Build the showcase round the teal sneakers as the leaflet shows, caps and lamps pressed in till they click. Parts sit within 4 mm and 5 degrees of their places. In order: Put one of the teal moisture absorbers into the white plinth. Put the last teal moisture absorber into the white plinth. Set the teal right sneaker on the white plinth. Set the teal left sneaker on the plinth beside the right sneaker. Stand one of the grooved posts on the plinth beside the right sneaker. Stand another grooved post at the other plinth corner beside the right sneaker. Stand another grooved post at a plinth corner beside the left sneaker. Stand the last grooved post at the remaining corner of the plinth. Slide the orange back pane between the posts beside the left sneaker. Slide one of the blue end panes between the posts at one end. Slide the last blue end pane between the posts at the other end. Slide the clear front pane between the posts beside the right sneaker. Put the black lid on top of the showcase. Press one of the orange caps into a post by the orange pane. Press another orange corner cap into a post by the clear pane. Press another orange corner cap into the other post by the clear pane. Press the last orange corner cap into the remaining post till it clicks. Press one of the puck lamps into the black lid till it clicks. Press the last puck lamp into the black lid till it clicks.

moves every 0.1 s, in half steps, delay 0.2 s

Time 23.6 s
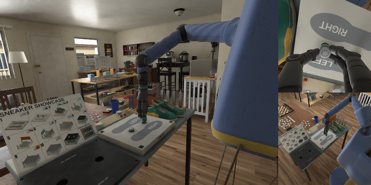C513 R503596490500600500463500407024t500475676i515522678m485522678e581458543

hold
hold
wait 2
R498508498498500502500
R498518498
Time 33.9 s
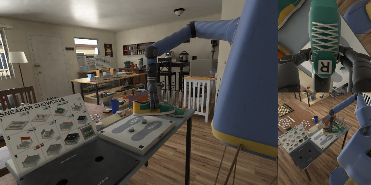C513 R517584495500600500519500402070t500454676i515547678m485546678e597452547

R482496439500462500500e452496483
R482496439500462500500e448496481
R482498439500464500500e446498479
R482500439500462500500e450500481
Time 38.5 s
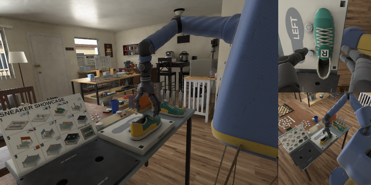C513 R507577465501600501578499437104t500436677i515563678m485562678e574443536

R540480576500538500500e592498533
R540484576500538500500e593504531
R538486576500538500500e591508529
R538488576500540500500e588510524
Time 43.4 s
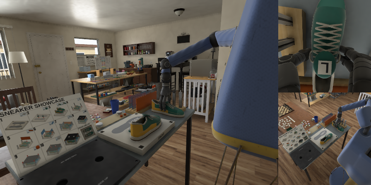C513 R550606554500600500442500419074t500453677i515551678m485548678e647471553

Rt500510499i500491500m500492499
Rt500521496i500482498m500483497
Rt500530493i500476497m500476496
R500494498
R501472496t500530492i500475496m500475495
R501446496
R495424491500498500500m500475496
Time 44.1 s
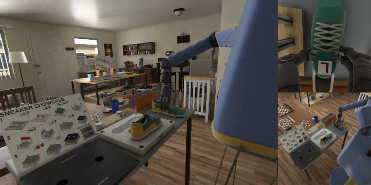C513 R550605554500600500441500419071t500455676i515549678m485546678e648471553

R488410484500492500500e505464495
R472404472500484500500e484456496
R457404460500476498500
R447412448500470498500
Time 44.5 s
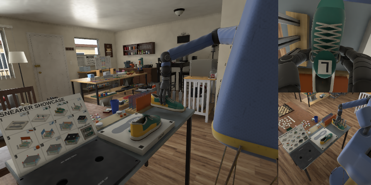C513 R547587551499600500446500416070t500455676i515549678m485546678e649463552

R439418443500466498500
R438426439498462498500e438456496
R436432439498462500500e433448491
R436442439500462500500e427436486
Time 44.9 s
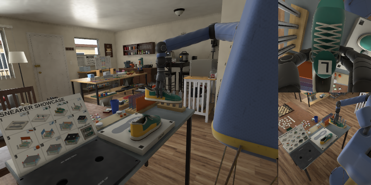C513 R535571540500600500468500405070t500455676i515549678m485546678e638454551

R436446437500462500500e424434481
R434452436500462500500
R436458439500462500500
R436464439498462500500
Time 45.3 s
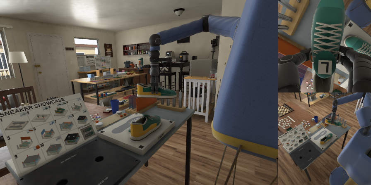C513 R522560527500600501496501400070t500455676i515549678m485546678e623441548

R436470439498462498500e426474482
R436476439500462498500e424476479
R436480439500462500500e426480478
R436486437500462500500e426486478
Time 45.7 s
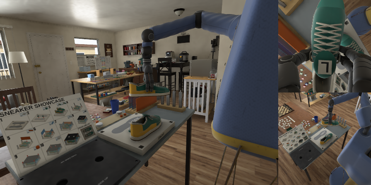C513 R508555515500600500524500403070t500455676i515549678m485546678e606435544

R436492439500462500500e426490478
R438502439500462500500e424498477
R436510437500462502500e425502476
R436524439500464502500e421510473
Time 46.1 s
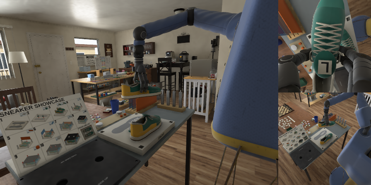C513 R494554502500600500551500414070t500455676i515549678m485546678e590432538

R437536441500464500500e420532479
R443558444500466500500e420552483
R450576451500470500500e424558483
R461590462500476502500e433560485
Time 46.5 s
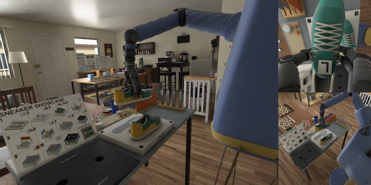C513 R479565489501600499574499433070t500455676i515549678m485546678e572437533

R473594474502484502500e449562491
R488588484502492502500e464560497
R497574492e478552501
R501556496500500502500e489542505
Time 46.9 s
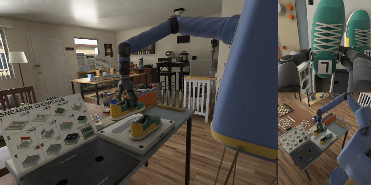C513 R474583485501600500581499441070t500455676i515549678m485546678e560449530

R502540498e492532503
R500520500
hold
R501496496
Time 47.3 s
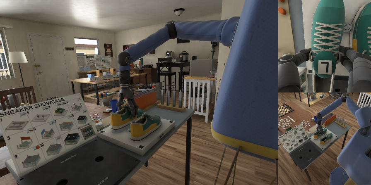C513 R474593485500600499581499441070t500455676i515549678m485546678e558455531

hold
hold
hold
hold
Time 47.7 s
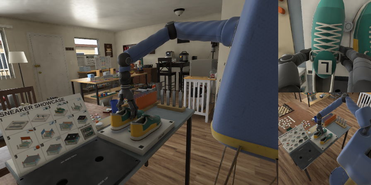C513 R474593484500600499581500441070t500455676i515549678m485546678e558455531

R500506498502500498500
R501516496503500496500
R501518496503500496500
R500512498
R500506498
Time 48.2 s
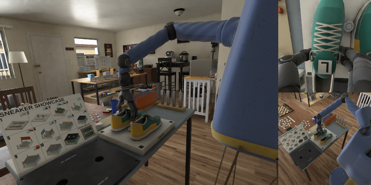C513 R474596484502600500581499441070t500455676i515549678m485546678e556457530

hold
hold
hold
hold
hold
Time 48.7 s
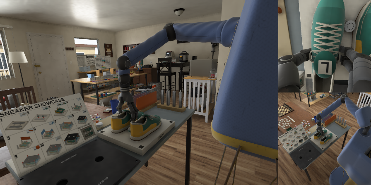C513 R474598484502600500581499441072t500454676i515550678m485547678e556458530

R499498496
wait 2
R501500496t500515498i500487499m500487499
Rt500501500i500500501m500499500
Rt500499500i500501500m500501500
Rt500498500i500503500m500503500
R500500498t500497500i500503500m500503500
Rt500490500i500508500m500508500
Rt500487500i500509500m500509500
Rt500491500i500505500m500507500
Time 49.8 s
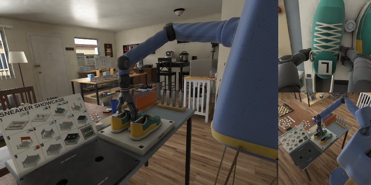C513 R474598484502600500581499441081t500449676i515554678m485551678e555458530

Ri500500499
Ri500498500
R501486496
R501466496
R500444498
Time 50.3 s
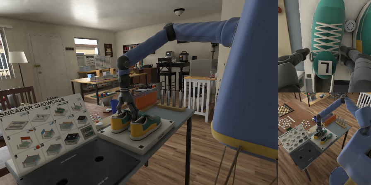C513 R474598484502600500581499441094t500441676i515558678m485557678e555458530

R500432498
R501434496e512460498
R501446496
R500464498
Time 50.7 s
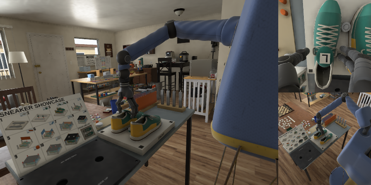C513 R474586484501600501581499441094t500440676i515557678m485557678e558450530

R500484498
hold
hold
R519484511500504500500t500508500i500492500m500492500
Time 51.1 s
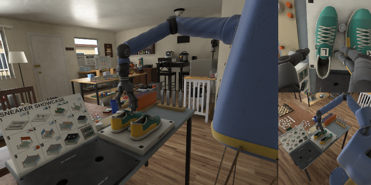C513 R474581484502600501581499441094t500440676i515557678m485557678e559447529

R539472526500508500500t500512500i500489500m500488500
R561466543500512500500t500511500i500489500m500488500
R576470553500516500500t500511500i500488500m500488500e585486540
R585474558498518500500t500511500i500488500m500488500e597490542
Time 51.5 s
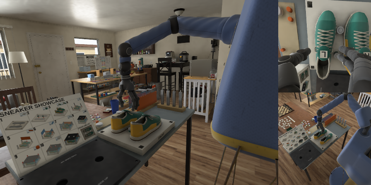C513 R479577488502600501578499438078t500449676i515550678m485549678e568445534

R583476558498518500500t500511500i500488500m500489500e594492535
R583478560500518498500t500503499i500497499m500497499
R582478562500520498500t500512498i500490498m500490498
R585480560500520498500t500502500i500498500m500499500
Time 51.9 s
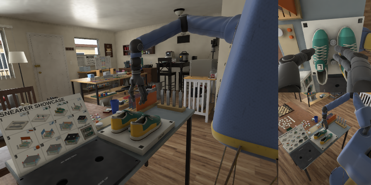C513 R497572501501600500570499428053t500461677i515537678m485536678e590442542

R585480560500518498500t500510498i500491499m500492499e602502524
R585480560500518498500t500498501i500501501m500502501e601498518
R587480560500518498500m500501501e605504516
R585482560500518500500e605510512
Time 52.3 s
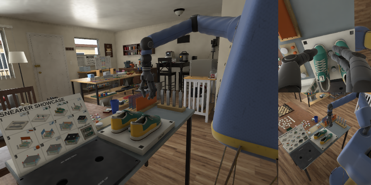C513 R517568516501600499557499418039t500469675i515530677m485531677e613442547

R584484562500518500500e606512508
R587484560500518498500e600514504
R585484560500518498500e601518502
R585484560500520498500e601524500
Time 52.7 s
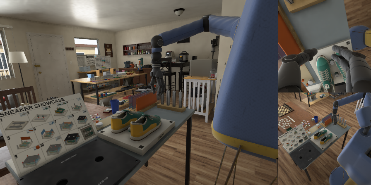C513 R533565528500600499547499412045t500465676i515533678m485533678e636444549

R585486560500520498500e596522495
R585488560500518498500e596522491
R587486560500518498500e592528488
R587488560500518498500e591530486
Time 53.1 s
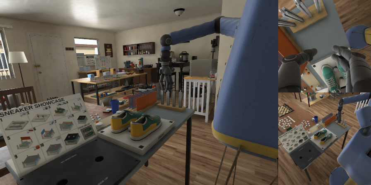C513 R551562542500600498534498406045t500465676i515533678m485533678e658448548

R584490562500518498500e583532485
R584492562500518498500e581534483
R581496558500518498500e575534482
R568504548502516498500e561532484
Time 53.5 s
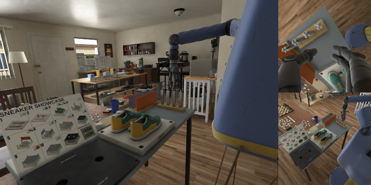C513 R570560555500600497522497402045t500465676i515533678m485533678e677455544

R554514536502512498500e538526489
R526524518
R507528505
R498520498
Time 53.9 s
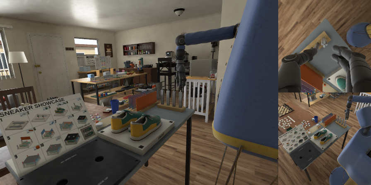C513 R583563565500600497511497401045t500465676i515533678m485533678e686460541

R498508498
hold
hold
hold
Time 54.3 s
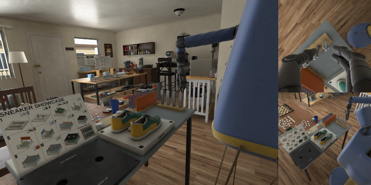C513 R583567566500600497512497401045t500465676i515533678m485533678e686461542

hold
hold
R501496496500502500500
R501500496t500504500i500495500m500495500
R501516496
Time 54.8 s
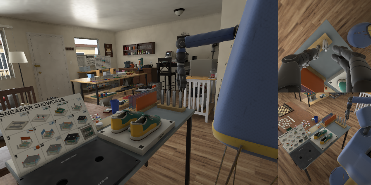C513 R583567566500600497511497401045t500465676i515533678m485533678e686461542

R501534496t500504500m500495500
R499538496
R498534498t500507498i500494498m500494498
R500528498t500502500i500498500m500498500
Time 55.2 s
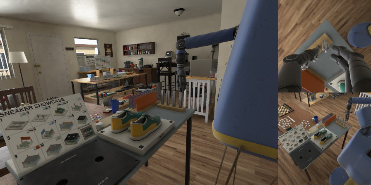C513 R583572565501600497511497401037t500469676i515528678m485528678e685463542

R501524496i500501500m500501500
R501512496t500498501m500502501
R501502496i500502500
hold
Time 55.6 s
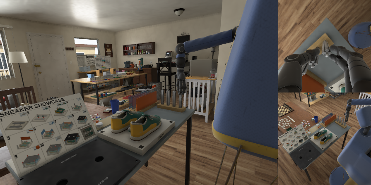C513 R583579565501600497511497401032t500472676i515527678m485527678e684465543

hold
hold
hold
R500496498
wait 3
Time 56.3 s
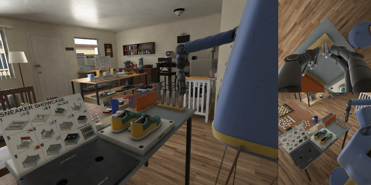C513 R583579565500600497511497401034t500471676i515528678m485527678e684465543

Rt500504500i500496500m500495500
hold
Rt500504500i500496500m500495500
Rt500504500i500496500m500495500
Rt500504500i500496500m500495500
Rt500504500i500496500m500495500
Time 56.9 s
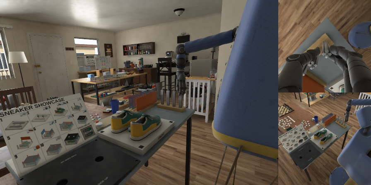C513 R583579565500600497511497401024t500476676i515523678m485522678e684465543

Rt500504500i500496500m500495499
Rt500501500i500496500m500494499
Ri500501500m500499500
Rt500505498i500497499m500496499
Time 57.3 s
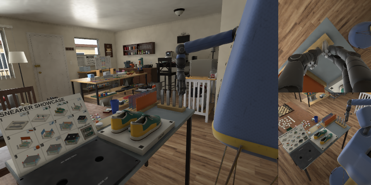C513 R583579565500600497511497401017t500479677i515519678m485517678e684465543

Rt500511496i500494497m500493497
Rt500514495i500490497m500490496
R501484496i500491497m500490496e496490499
R501462496i500490497m500490496
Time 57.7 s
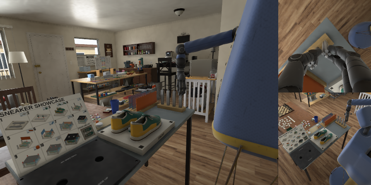C513 R583579565500600497511497401014t500481676i515519677m485517678e684465543

R496448487
R488448470500498498500
R475456446
R463464420
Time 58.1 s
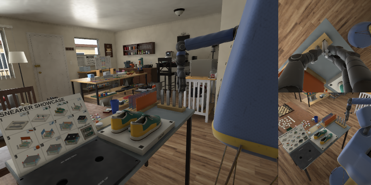C513 R582570563500600498511498401014t500481676i515519678m485516678e685462542

R455472401e471478508
R454478395498498500500e462472509
R452480394e458472510
R452484396498498500500e450478513
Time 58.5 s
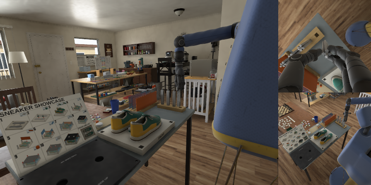C513 R572564542501600498512498401014t500481676i515519678m485516678e678456544

R452488394e444476512
R452488394498498502500e438472510
R452490394e434472509
R452492394498498502500e426472508
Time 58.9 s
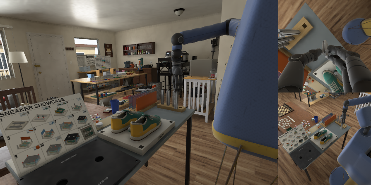C513 R563562523501600498513498401014t500481676i515519678m485516678e664449546

R452496394
R452498394
R456506405498498500500
R464516420e423492504
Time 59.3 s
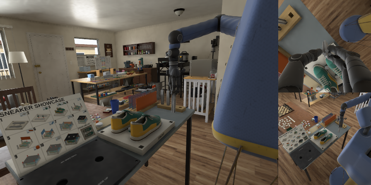C513 R553562501501600499514498401014t500481676i515519678m485516678e644443548

R475526446498498502500e449506503
R489534474e481522507
R501530494e503526508
R502514498
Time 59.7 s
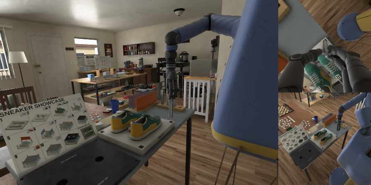C513 R548567490501600498516498401014t500481676i515519678m485516678e630442548

R501502496
R499498496
hold
hold
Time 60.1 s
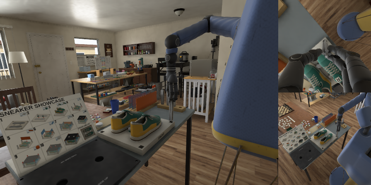C513 R548570490500600497516497401014t500481676i515519678m485516678e630444549

hold
hold
R498502498498498498500
R496508497498494498500
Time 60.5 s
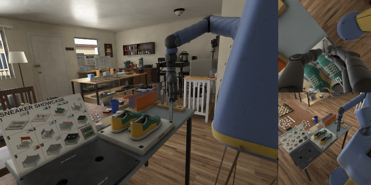C513 R548570490500600497516497401014t500481676i515519678m485516678e630444549

R496510499
R498510500500496498500
R500510498
R501510496
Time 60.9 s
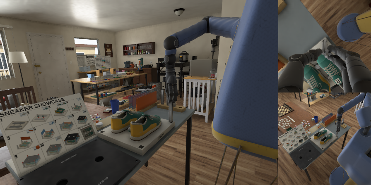C513 R547572491502600496519496402014t500481676i515519678m485516678e628445549

R503506496
hold
R500496498
hold
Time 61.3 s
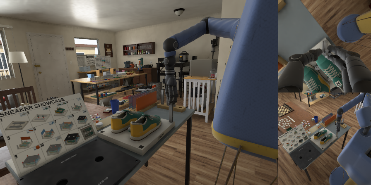C513 R548574491502600497519496402014t500481676i515519678m485516678e627447550

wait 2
R501508496
R501518496
R500522498
R500518498
